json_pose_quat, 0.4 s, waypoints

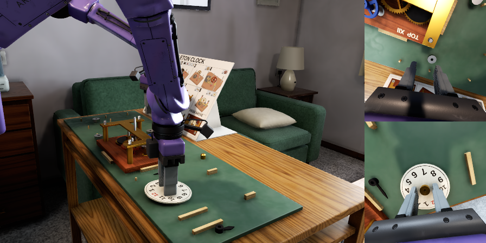R 428 -270 826, 0 0 -100, -24 -97 0, 34. L 579 90 895, 0 -1 -100, -18 98 -1, 40. Base. Camera 109 -820 1179, 52 80 -30, 84 -54 3
{"right": {"position": [0.428, -0.270, 0.826], "rotation": [0.001, 0.993, -0.120, 0.001], "gripper": 0.034}, "left": {"position": [0.579, 0.090, 0.895], "rotation": [0.001, 0.088, -0.996, 0.003], "gripper": 0.040}, "base": [0.000, 0.000, 0.000]}

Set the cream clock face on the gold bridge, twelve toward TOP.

{"right": {"position": [0.429, -0.270, 0.822], "rotation": [-0.001, 0.993, -0.120, 0.002]}, "left": {"position": [0.590, 0.124, 0.887], "rotation": [0.002, 0.102, -0.995, 0.002]}}
